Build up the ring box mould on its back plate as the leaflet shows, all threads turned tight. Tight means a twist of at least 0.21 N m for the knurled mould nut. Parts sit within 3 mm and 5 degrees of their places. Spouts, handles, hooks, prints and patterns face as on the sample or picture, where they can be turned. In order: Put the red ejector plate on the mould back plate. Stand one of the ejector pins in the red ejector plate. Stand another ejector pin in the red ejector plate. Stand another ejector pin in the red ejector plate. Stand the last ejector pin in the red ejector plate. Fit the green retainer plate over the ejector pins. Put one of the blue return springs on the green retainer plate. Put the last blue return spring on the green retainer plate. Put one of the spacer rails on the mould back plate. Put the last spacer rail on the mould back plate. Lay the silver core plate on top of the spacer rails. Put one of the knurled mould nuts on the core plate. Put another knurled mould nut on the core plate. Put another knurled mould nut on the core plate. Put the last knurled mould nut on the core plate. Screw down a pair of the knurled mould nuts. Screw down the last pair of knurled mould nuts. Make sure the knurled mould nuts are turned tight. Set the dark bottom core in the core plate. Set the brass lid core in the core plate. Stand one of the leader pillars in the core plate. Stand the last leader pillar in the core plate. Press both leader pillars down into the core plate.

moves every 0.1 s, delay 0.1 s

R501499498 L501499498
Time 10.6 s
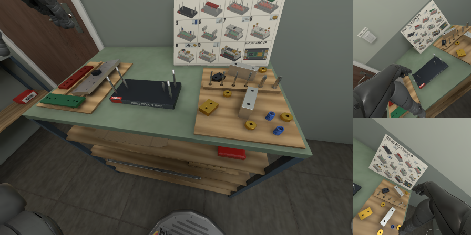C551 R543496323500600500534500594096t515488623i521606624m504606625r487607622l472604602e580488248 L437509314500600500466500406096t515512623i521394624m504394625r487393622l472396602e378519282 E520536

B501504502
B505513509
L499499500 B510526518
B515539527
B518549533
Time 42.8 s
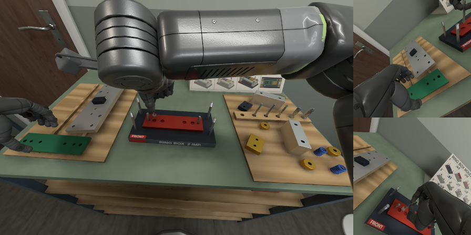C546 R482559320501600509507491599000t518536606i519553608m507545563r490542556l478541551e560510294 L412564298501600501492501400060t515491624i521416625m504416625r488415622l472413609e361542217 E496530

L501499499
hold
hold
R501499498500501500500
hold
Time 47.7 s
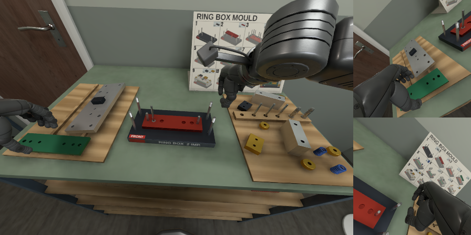C546 R538555327500600509507492599010t517529606i518564608m507543574r490540566l479539559e611522273 L412563297501600500492500400060t515491624i521416625m504416625r488415622l472413609e361542217 E496530

R560499507e535520464
R559502506e531521464
R556502506e526520466
R542507505e518516474
R528511503
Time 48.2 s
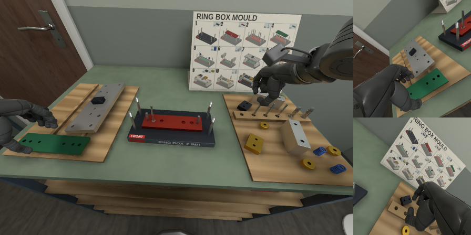C546 R566557330500600509507491599010t517529606i518564608m507543574r490540566l479539559e626532256 L412563298500600500492500400060t515491624i521416625m504416625r488415622l472413609e360542218 E496530

R513509501
hold
hold
R499499499
hold
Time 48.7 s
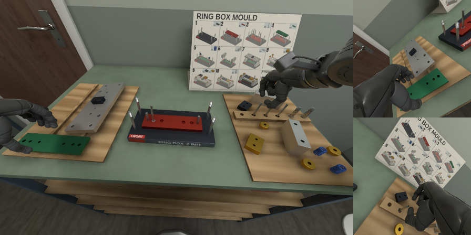C546 R569559331500600509507491599010t517529606i518564608m507543574r490540566l479539559e627534254 L412563298500600500492501400060t515491624i521416625m504416625r488415622l472413609e361542218 E496530

hold
hold
R499499499
L499500499
hold
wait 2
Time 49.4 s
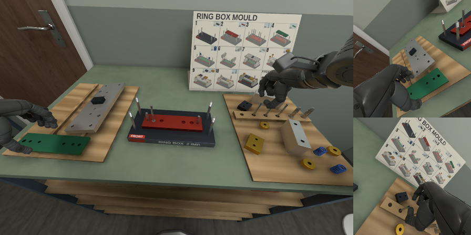C546 R569559331500600509507491599010t517529606i518564608m507543574r490540566l479539559e627534254 L412563298500600500492500400060t515491624i521416625m504416625r488415622l472413609e361542217 E496530

R500506499
R500513499
R501517499
R501515499
R500512499
R500508499
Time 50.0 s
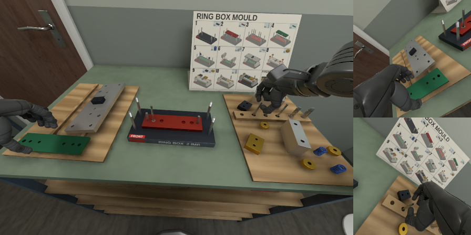C546 R569566331500600509507491599010t517529606i518564608m507543574r490540566l479539559e628536253 L412563298500600500492500400060t515491624i521416625m504416625r488415622l472413609e360542217 E496530

R500504499
hold
hold
hold
Rt500505500i500495500
hold
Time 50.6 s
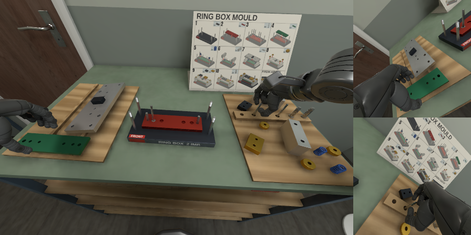C546 R569568331500600509507491599008t517530606i518564608m507543574r490540566l479539559e628537253 L412563298500600500492500400060t515491624i521416625m504416625r488415622l472413609e361542217 E496530

Ri500495500
Rt500502500i501495500
Ri501495500
Rt500502500i501495500
Rt500503500i500495500
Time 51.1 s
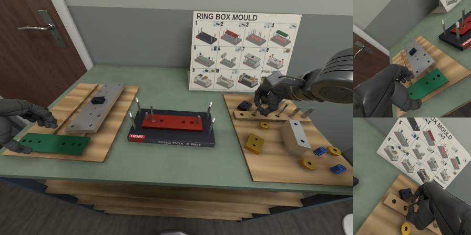C546 R569568331500600509507491599000t517535607i519555608m507543574r490540566l479539559e628537253 L412563298500600500492500400060t515491624i521416625m504416625r488415622l472413609e361542217 E496530

Rt500503500i500496500
Rt500499499i500499499
Rt501502498i501497497m500500499r500500499l500500499
Rt501504497i501495496m500500497r500500497l501500497
Rt501506497i501494497
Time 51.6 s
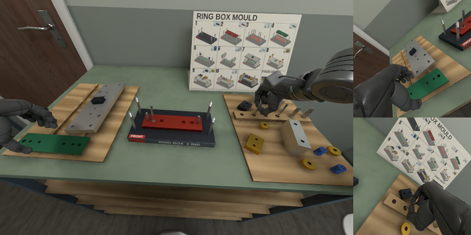C546 R569568331500600509507491599000t518536606i519553607m507544573r490540565l479539558e628537253 L412563298500600500492500400060t515491624i521416625m504416625r488415622l472413609e361542217 E496530

Rm500500497r500500497l501501497
Rt500506497i501494497m500500497r500500497l501500498
Rt500507497m500500497l500500498
Rm500500497r500500497l500500498
hold
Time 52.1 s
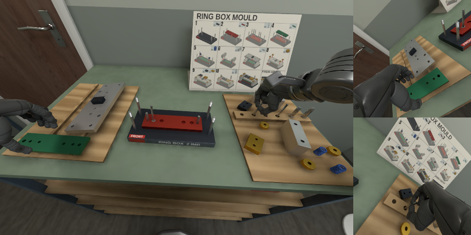C546 R569568331500600509507491599000t517536606i519552608m507544568r490540560l479539554e628537253 L412563298500600500492500400060t515491624i521416625m504416625r488415622l472413609e361542217 E496530

R500497499m500500497r500501497l500501498
R500487499
R499475499m500500497r500501498l500501498
R493461498
R484455497m500501498r499501498l500501499
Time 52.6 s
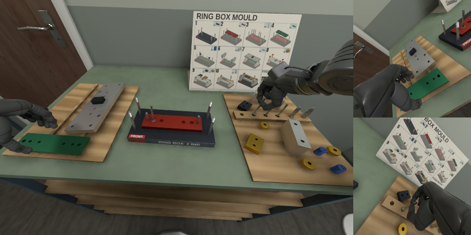C546 R567557330500600509507491599000t517536606i519553608m507544565r491541557l479541552e627534255 L412563298500600500492500400060t515491624i521416625m504416625r488415622l472413609e360542217 E496530

R469460495e481473523
R456471493 L500499499
R447481491
R445486491
R445489491e463474531
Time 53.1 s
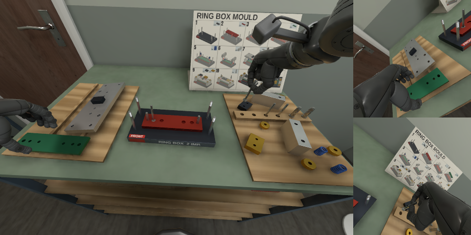C546 R546545327501600509507491599000t517536606i519553608m507545564r490542556l478541551e615521268 L412563297500600500492500400060t515491624i521416625m504416625r488415622l472413609e361542217 E496530

R446489491e462475528
R445488490e457474526
R445488491e455476524
R445487492e451476521
R446488491e450479518
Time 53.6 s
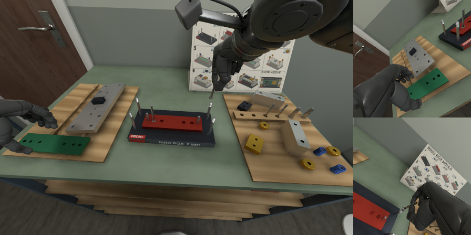C546 R519541324501600509507491599000t517536606i519553608m507545564r490542556l478541551e594509281 L412564298500600500492500400060t515491624i521416625m504416625r488415622l472413609e361542217 E496530

R445489490e449481515
R446490491e450484512
R449499492e450488510
R453511492
R469531494
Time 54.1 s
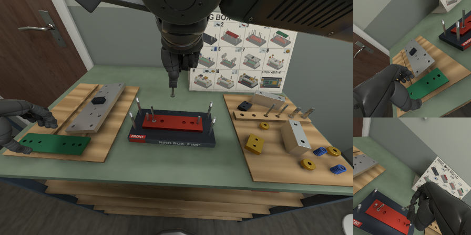C546 R492539320501600509507491599000t517536606i519553608m507545564r490542556l478541551e570502288 L412564298500600501492501400060t515491624i521416625m504416625r488415622l472413609e361542217 E496530

R486544497
R498545499
R502535499
R501522499
R501513499e497504502
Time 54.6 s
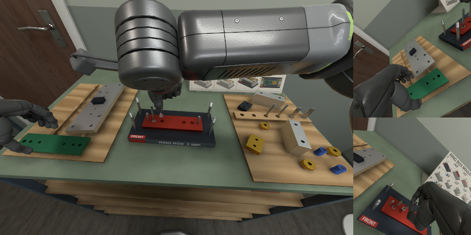C546 R488558319500600509507491599000t517536606i519553608m507545564r490542556l478541551e566510293 L413564298500600500492500400060t515491624i521416625m504416625r488415622l472413609e361542217 E496530

R501505499
R501501499
hold
hold
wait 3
R502499499
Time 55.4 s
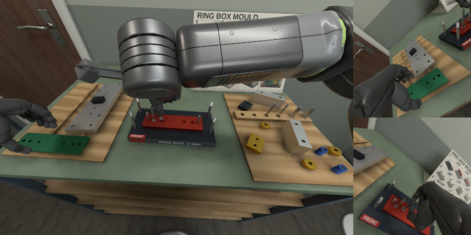C546 R488559319500600509507491599000t517536606i519553608m507545564r490542556l478541551e566509292 L413563297500600500492501400060t515491624i521416625m504416625r488415622l472413609e361542217 E496530

hold
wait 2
R501501499
R501502500
R501503500
R501502499
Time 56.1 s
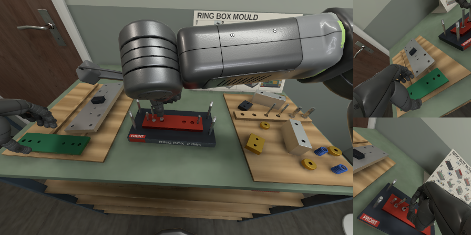C546 R488560319500600509507491599000t517536606i519553608m507545564r490542556l478541551e566510293 L413563297500600500492500400060t515491624i521416625m504416625r488415622l472413609e361542217 E496530

R501502498
R501501499
R501501499
R501501499
R501501499
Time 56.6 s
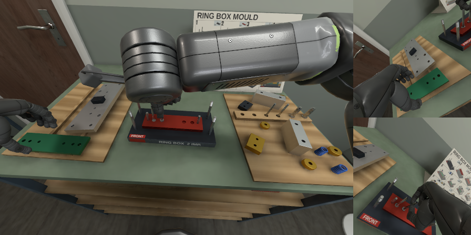C546 R488561319500600509507491599000t517536606i519553608m507545564r490542556l478541551e566511293 L413563297500600500492500400060t515491624i521416625m504416625r488415622l472413609e361542217 E496530

hold
hold
hold
Rt501503498i501497498
Rt501500500i500499500
Rt500499500i500501500
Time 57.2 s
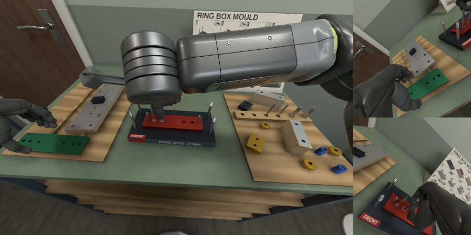C546 R488562319500600509507491599000t517536606i519553608m507545564r490542556l478541551e566511293 L413563297500600500492500400060t515491624i521416625m504416625r488415622l472413609e361542217 E496530

Rt500498500i500502500
Rt500498500i500503500
Rt500497500i500503500
Rt499492501i498510500m500499504r500500503l500499502
Rt500495501m500500506r500499504l501498505
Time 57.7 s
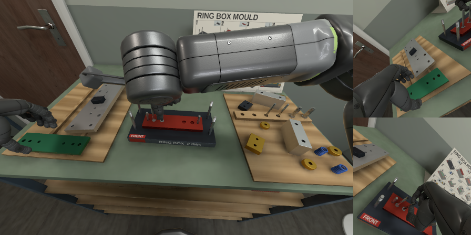C546 R488562319500600509507491599005t517531606i519558608m507544564r490542557l478541551e566511293 L413563297500600500492500400060t515491624i521416625m504416625r488415622l472413609e361542217 E496530

Rt500498500m499500506r500498508l500499504
Rm499500506
R503494499m500499505l500500502
R504484499m500500502r500500502
R515477501m500500502r500500502
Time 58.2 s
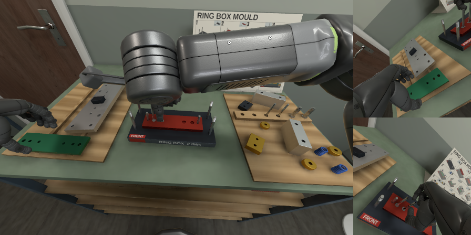C546 R489560319500600509507491599010t517529606i517565608m506543573r490540565l478540557e567510293 L413563297501600500492500400060t515491624i521416625m504416625r488415622l472413609e361542217 E496530

R531478503l500500502
R547487505e545501488
R555494506e552506485
R557498506l501500501e552509482
R556500506e550513480
